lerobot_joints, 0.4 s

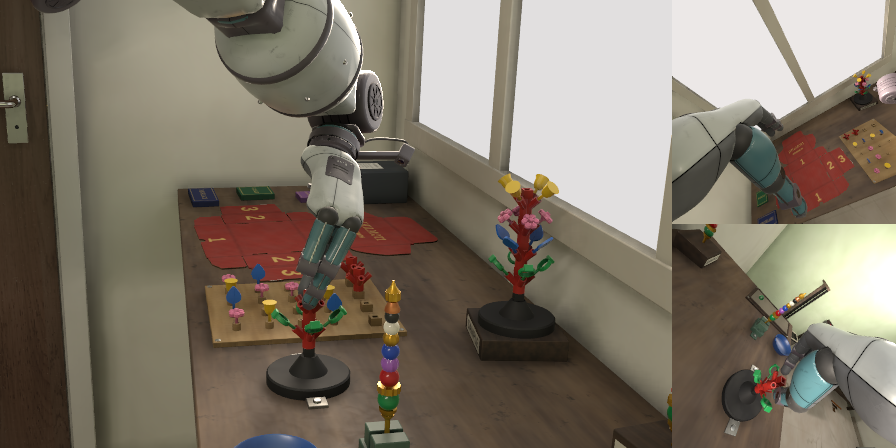R joints 108 27 -122 80 -90 106 -36, 682 -256 115, -34 -5 -94, -14 -98 11, 13, tips 22 35 153, 23 81 155, 9 55 93. L joints 90 52 -37 121 67 -110 51, 611 251 537, 0 0 -100, -100 0 0, 119, tips 22 14 152, 30 -130 154, 6 -130 154. Torso joints 528. Camera 481 -1182 463, 23 93 -27, 97 -24 2
{"right_j1.pos": 108.3, "right_j2.pos": 26.8, "right_j3.pos": -121.8, "right_j4.pos": 79.9, "right_j5.pos": -89.7, "right_j6.pos": 106.3, "right_j7.pos": -36.2, "right_grip.pos": 11, "right_thumb_x.pos": 21.6, "right_thumb_y.pos": 34.9, "right_thumb_z.pos": 152.9, "right_index_x.pos": 23.3, "right_index_y.pos": 81.2, "right_index_z.pos": 154.8, "right_middle_x.pos": 8.9, "right_middle_y.pos": 54.6, "right_middle_z.pos": 92.9, "left_j1.pos": 89.9, "left_j2.pos": 52.1, "left_j3.pos": -37.2, "left_j4.pos": 121.2, "left_j5.pos": 67.1, "left_j6.pos": -109.8, "left_j7.pos": 50.6, "left_grip.pos": 100, "left_thumb_x.pos": 21.5, "left_thumb_y.pos": 13.6, "left_thumb_z.pos": 151.9, "left_index_x.pos": 29.9, "left_index_y.pos": -129.6, "left_index_z.pos": 153.6, "left_middle_x.pos": 5.8, "left_middle_y.pos": -130.1, "left_middle_z.pos": 154.5, "t1.pos": 527.5}

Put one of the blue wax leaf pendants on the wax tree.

{"right_j1.pos": 109.2, "right_j2.pos": 25.6, "right_j3.pos": -120.9, "right_j4.pos": 79.1, "right_j5.pos": -88.5, "right_j6.pos": 108.1, "right_j7.pos": -36.1, "right_grip.pos": 10, "right_thumb_x.pos": 21.4, "right_thumb_y.pos": 34.6, "right_thumb_z.pos": 152.8, "right_index_x.pos": 22.9, "right_index_y.pos": 81.1, "right_index_z.pos": 154.6, "right_middle_x.pos": 8.9, "right_middle_y.pos": 54.7, "right_middle_z.pos": 93.1, "left_j1.pos": 89.8, "left_j2.pos": 52.2, "left_j3.pos": -37.2, "left_j4.pos": 121.1, "left_j5.pos": 67.1, "left_j6.pos": -109.6, "left_j7.pos": 50.5, "left_grip.pos": 100, "left_thumb_x.pos": 21.5, "left_thumb_y.pos": 13.6, "left_thumb_z.pos": 151.9, "left_index_x.pos": 29.9, "left_index_y.pos": -129.6, "left_index_z.pos": 153.6, "left_middle_x.pos": 5.8, "left_middle_y.pos": -130.1, "left_middle_z.pos": 154.5, "t1.pos": 527.5}
